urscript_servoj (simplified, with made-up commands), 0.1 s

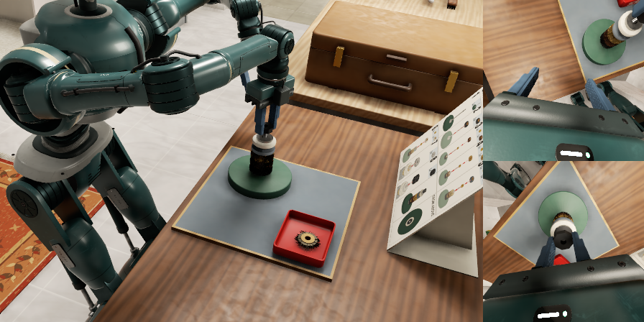R joints 108 4 -96 79 -71 89 -80, 450 50 1026, 1 1 -100, 46 89 1, 32. L joints 122 82 -108 136 91 -70 -155, 383 249 1022, 43 -25 -87, -52 -85 -1, 91. Torso joints 360. Base. Camera 689 -942 1636, -23 79 -57, 94 34 8
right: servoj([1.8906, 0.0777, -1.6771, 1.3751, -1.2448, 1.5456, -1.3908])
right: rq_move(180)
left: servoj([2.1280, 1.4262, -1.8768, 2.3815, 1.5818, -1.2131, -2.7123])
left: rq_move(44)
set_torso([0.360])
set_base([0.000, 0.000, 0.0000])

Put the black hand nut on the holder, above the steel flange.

right: servoj([1.8958, 0.0750, -1.7189, 1.3772, -1.2217, 1.5113, -1.1083])
right: rq_move(254)
left: servoj([2.1267, 1.4227, -1.8773, 2.3766, 1.5833, -1.2120, -2.7139])
set_torso([0.359])
set_base([0.000, 0.000, 0.0001])
